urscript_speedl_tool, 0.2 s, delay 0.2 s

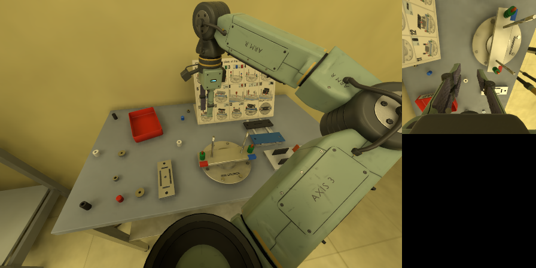R 25 291 415, 0 100 -1, 22 -1 -98, 35. Base. Head 2 45. Camera 1329, 0 71 70, 100 0 0

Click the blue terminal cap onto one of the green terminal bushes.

speedl(in_tool([-0.102, -0.193, 0.061, -0.01, 0.02, 0.06]), a=5)
rq_move(181)
set_base([0.000, 0.000, 0.00])
set_head([0.00, 0.00])
